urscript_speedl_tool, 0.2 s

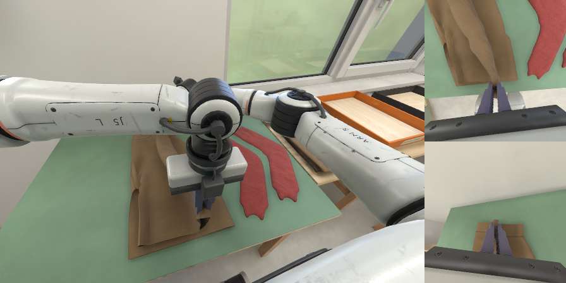R -229 393 535, -60 72 35, 80 55 23, 7. L -22 357 157, -9 100 -3, 96 9 28, 10. Base. Head -20 43. Camera 476, 0 68 73, 100 0 0

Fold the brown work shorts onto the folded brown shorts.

speedl(in_tool([-0.007, 0.054, 0.010, 0.03, 0.00, 0.00]), a=5) # right
rq_move(240) # right
speedl(in_tool([0.002, 0.070, 0.076, 0.09, 0.02, -0.01]), a=5) # left
rq_move(243) # left
set_base([0.000, 0.000, 0.00])
set_head([0.00, 0.00])
